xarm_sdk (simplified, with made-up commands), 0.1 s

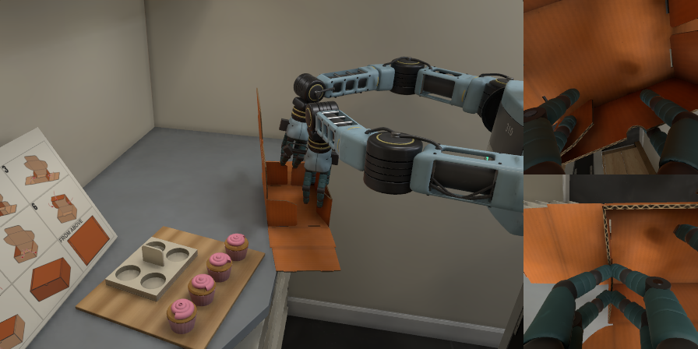R 582 -221 942, 18 5 -98, -28 96 0, 0, tips 17 -4 130, 19 5 130, -19 5 129, -19 -4 130. L 489 -120 919, 0 -17 -99, -4 -98 17, 69, tips 18 42 131, 19 -44 131, -19 -52 131, -19 45 131. Base. Camera 409 899 1463, 20 -87 -45, -97 -24 3
right.set_servo_cartesian([582.4, -221.1, 942.1, 180.0, 10.6, -163.5])
right.set_gripper_position(0)
right.move_thumb(17.5, -4.4, 129.7)
right.move_index(18.6, 5.1, 130.2)
right.move_middle(-18.6, 4.5, 129.4)
right.move_ring(-18.6, -4.4, 130.3)
left.set_servo_cartesian([489.3, -120.3, 919.3, 170.1, -0.2, -2.4])
left.set_gripper_position(528)
left.move_thumb(18.5, 41.6, 130.9)
left.move_index(18.6, -44.0, 131.4)
left.move_middle(-18.6, -51.8, 130.7)
left.move_ring(-18.6, 44.8, 131.3)
base.move(0.0, 0.0, 0.0)

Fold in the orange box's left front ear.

right.set_servo_cartesian([582.9, -221.9, 933.4, 180.0, 9.9, -163.5])
right.move_thumb(18.1, -1.2, 128.5)
right.move_index(18.6, -1.4, 127.5)
right.move_middle(-18.6, -1.7, 127.2)
right.move_ring(-18.6, 2.6, 127.5)
left.set_servo_cartesian([492.0, -115.7, 920.7, 170.1, -0.1, -4.9])
left.set_gripper_position(686)
left.move_thumb(18.5, 54.6, 131.9)
left.move_index(18.6, -54.0, 131.4)
left.move_middle(-18.6, -54.8, 131.7)
left.move_ring(-18.6, 54.8, 131.3)
base.move(-0.2, 0.0, 0.0)
